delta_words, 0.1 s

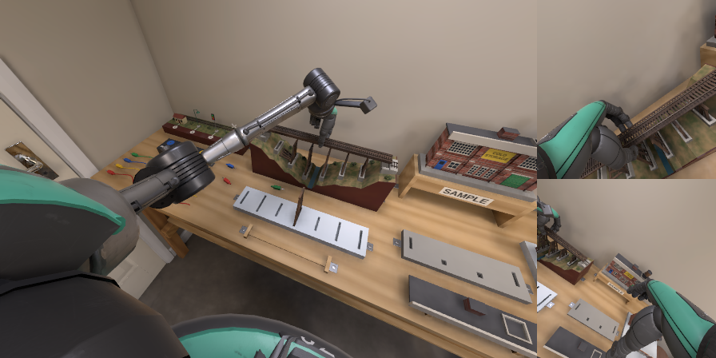R 435 168 145, 0 100 0, 41 0 91, 96, tips 15 -12 123, 21 106 124, 4 106 125, -13 107 122, -28 104 102. L 166 375 519, 0 100 1, -41 1 -91, 30, tips 15 -23 124, 24 -68 125, 6 -68 125, -10 -40 59, -21 -39 53. Base. Head 24 46. Camera 1437, -1 73 68, 100 1 0

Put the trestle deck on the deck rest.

R right 0 L up 15 tipaway 0 close 15t501490497i499505499m500505498r500499498l500499499 B500500500
